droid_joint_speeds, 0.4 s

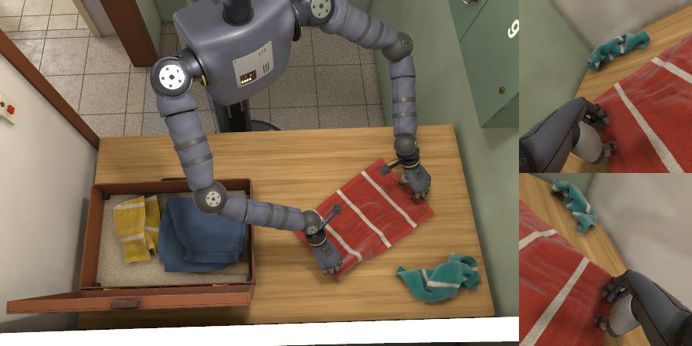R joints 61 15 -94 63 31 -47 68, 645 -47 27, 2 0 -100, 99 11 2, 32, tips 14 23 124, 21 70 126, 4 70 125, -13 71 122, -28 73 109. L joints 44 49 -70 79 30 -42 56, 602 329 25, 2 0 -100, -99 -12 -2, 33, tips 15 -23 124, 21 -71 125, 4 -71 125, -12 -71 122, -28 -73 109. Torso joints 799. Base. Camera 715 -332 1402, -31 17 -94, 53 85 -2

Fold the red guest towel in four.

[-0.03, -0.03, 0.00, -0.07, -0.01, 0.04, -0.01, 0.66, 0.000, 0.000, 0.000, 0.000, 0.000, 0.000, 0.000, 0.000, 0.000, 0.000, 0.000, 0.000, 0.000, 0.000, 0.000, -0.02, -0.03, 0.00, -0.06, -0.02, 0.04, 0.00, 0.66, 0.000, 0.000, 0.000, 0.000, 0.000, 0.000, 0.000, 0.000, 0.000, 0.000, 0.000, 0.000, 0.000, 0.000, 0.000, 0.000, 0.000, 0.000, 0.000]
